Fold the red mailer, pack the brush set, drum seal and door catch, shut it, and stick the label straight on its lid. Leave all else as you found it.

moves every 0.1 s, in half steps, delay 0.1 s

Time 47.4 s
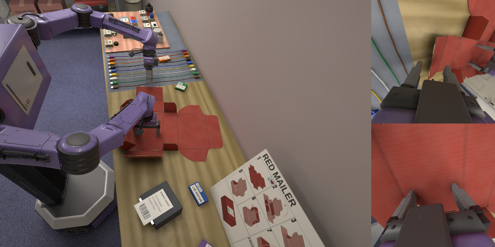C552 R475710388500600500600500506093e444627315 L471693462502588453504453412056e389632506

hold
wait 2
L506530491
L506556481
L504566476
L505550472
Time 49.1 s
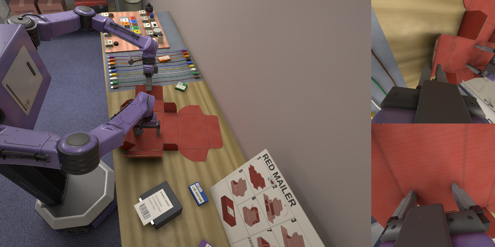C552 R475710388500600500600500506093e444627315 L471696450502588453504453412003e393634503

hold
hold
hold
L505474495514500501504
L505444483528500501500
L507422463540500503500
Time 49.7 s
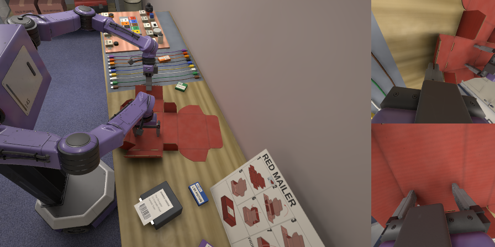C552 R474710388500600500600500506093e444627315 L471693448502590457504457410002e394632503

L508422445544502502500e555444465
L509428428548500503500e568444450
L509438416551500501500e578444431
L510452404551500501500e585444412
L510462402547502500500
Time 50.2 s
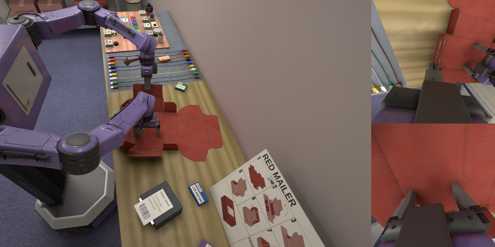C552 R474710388500600500600500506093e444627315 L472680434499599489505489401002e407621492

L510476427535502500500
L508484459
L506490487
L506494501498500498528
L504474509494500497500
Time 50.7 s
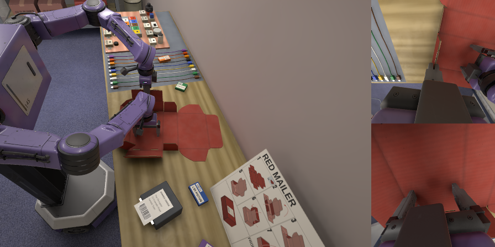C552 R474710388500600501600500506093e444627315 L472677425499600504504504400009e415616482

L510456512492500499500
L543464510e503494492
L582484505496500501500e526508458
L612512500498500500500e541524432
L622534498498500498500e546532417
